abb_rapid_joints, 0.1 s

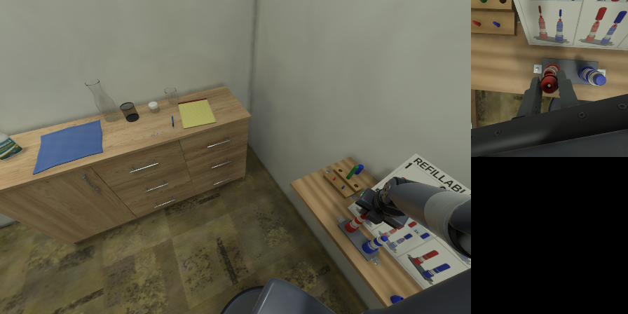R joints -3 23 110 -9 28 -161, 473 6 146, 33 -5 -94, -16 -99 0, 24. Torso joints 549. Base. Camera 4 199 732, 54 38 -75, 58 -81 0
MoveAbsJ [-2.9,23.4,110.3,-8.6,27.5,-160.9], vmax, fine, tool0;
g_MoveTo 24.4;
Set_torso [549.4];
Set_base [0.0,0.0,0.0];

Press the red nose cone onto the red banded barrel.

MoveAbsJ [-3.0,23.8,109.8,-8.6,27.6,-160.8], vmax, fine, tool0;
g_MoveTo 0.8;
Set_base [0.1,0.2,0.0];
